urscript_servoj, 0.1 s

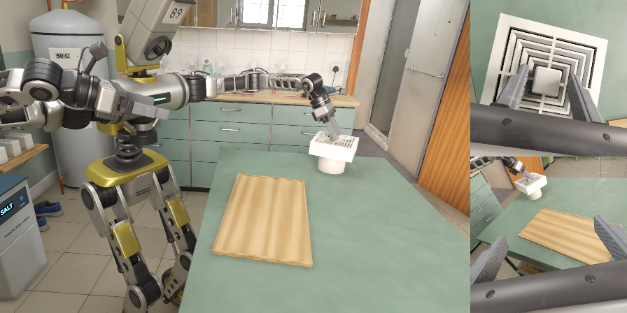R joints 58 95 -33 129 -32 45 -39, 350 -183 1163, 38 87 -31, 92 -40 0, 110. L joints 94 81 -87 94 -104 67 28, 512 494 977, 53 12 -84, 22 -98 0, 50. Torso joints 358. Base. Camera 897 -596 1334, -57 73 -39, 78 63 4
servoj([1.0129, 1.6542, -0.5674, 2.2524, -0.5637, 0.7932, -0.6829]) # right
rq_move(0) # right
servoj([1.6370, 1.4096, -1.5172, 1.6321, -1.8150, 1.1678, 0.4848]) # left
rq_move(139) # left
set_torso([0.358])
set_base([0.000, 0.000, 0.0000])

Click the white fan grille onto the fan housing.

servoj([1.0130, 1.6550, -0.5679, 2.2525, -0.5626, 0.7929, -0.6841]) # right
servoj([1.6713, 1.4080, -1.4836, 1.6299, -1.7999, 1.2319, 0.4684]) # left
rq_move(70) # left
set_base([0.000, 0.000, 0.0003])
